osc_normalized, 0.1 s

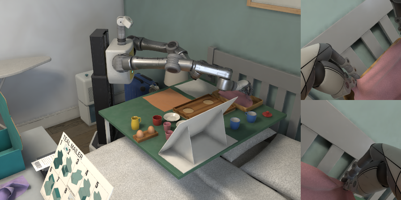R 939 -320 99, 52 24 -82, 74 34 57, 0, tips 18 47 134, 27 55 136, 4 52 135, -11 51 132. L 816 -173 102, 39 14 -91, -85 -31 -41, 0, tips 20 -55 130, 28 -62 136, 5 -59 135, -11 -53 132. Base. Camera 449 -2114 978, -8 88 -47, 100 8 -1

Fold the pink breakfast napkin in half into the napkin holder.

[-0.018, -0.014, 0.021, 0.001, 0.000, 0.010, 1.00, 0.000, 0.000, 0.000, 0.000, 0.000, 0.000, 0.000, 0.000, 0.000, 0.000, 0.000, 0.000, -0.019, -0.016, 0.022, 0.003, -0.008, 0.006, 1.00, 0.000, 0.000, 0.000, 0.000, 0.000, 0.000, 0.000, 0.000, 0.000, 0.000, 0.000, 0.000, 0.000, 0.000, 0.000]
